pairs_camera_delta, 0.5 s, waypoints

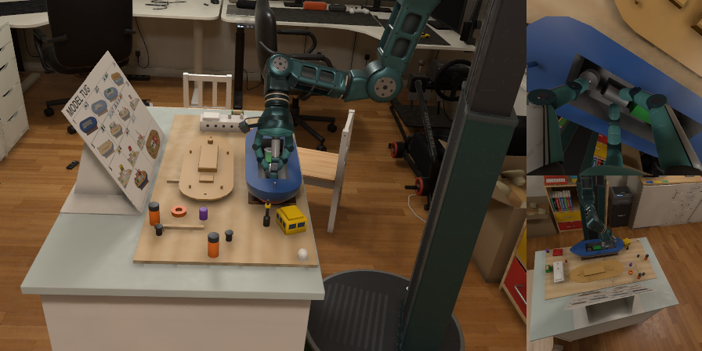R 24 -26 1316, -6 89 45, -3 -45 89, 42, tips 0 -52 153, 16 9 153, -15 9 153. Base. Camera 716, 6 -86 -51

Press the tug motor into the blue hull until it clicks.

position x=+1 y=-5 z=-3 rotation rx=-0.2 ry=+0.1 rz=-0.1 grip=-4 thumb thumb_x=+0 thumb_y=+0 thumb_z=+0 index index_x=-2 index_y=-1 index_z=-1 middle middle_x=+3 middle_y=-2 middle_z=-1 | base forward=+0 left=+0 turn_left=+0.0
